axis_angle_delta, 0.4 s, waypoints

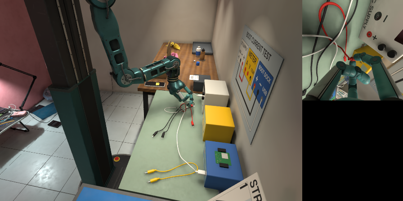R 430 168 70, 66 -24 -71, 67 -25 70, 19, tips 0 29 104, 10 6 150, -11 6 151. Base. Camera 447 -690 629, -22 81 -54, 97 25 -2

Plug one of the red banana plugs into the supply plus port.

position: 0.6 3.5 1.1; rotation: 0.02 0.17 0.98 22.4; gripper: 0.4; thumb: 0.0 0.0 0.1; index: -1.4 -0.9 -0.9; middle: 1.5 -0.9 -1.0
base: 0.0 0.0 0.0
